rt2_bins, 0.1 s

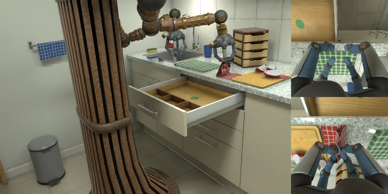R 729 -77 1014, 21 0 -98, 69 71 15, 8, tips 0 -16 174, 10 0 171, 2 12 172, -11 -2 172. L 638 315 1028, 0 0 -100, -71 71 0, 50, tips 0 35 179, 35 0 179, 0 -35 179, -34 0 179. Base. Camera -528 -1170 1413, 47 81 -35, 84 -53 -8

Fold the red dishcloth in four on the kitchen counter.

0 128 128 130 128 126 128 255 128 128 128 128 128 128 128 128 128 128 128 128 128 128 128 128 128 128 190 128 128 128 128 128 128 128 128 128 128 128 128 128 128 128
